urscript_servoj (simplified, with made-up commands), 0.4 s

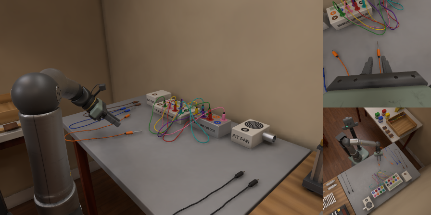R joints -68 -8 -23 118 -50 73 -77, 408 131 64, 53 -45 -72, -65 -76 0, 25. Torso joints 267. Base. Camera -184 -533 469, 76 54 -37, 57 -82 -3
servoj([-1.1819, -0.1321, -0.3959, 2.0594, -0.8664, 1.2734, -1.3433])
rq_move(196)
set_torso([0.267])
set_base([0.000, 0.000, 0.0000])

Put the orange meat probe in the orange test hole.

servoj([-1.1552, -0.1059, -0.3920, 2.1574, -1.0356, 1.2115, -1.2227])
set_base([0.000, 0.000, 0.0004])
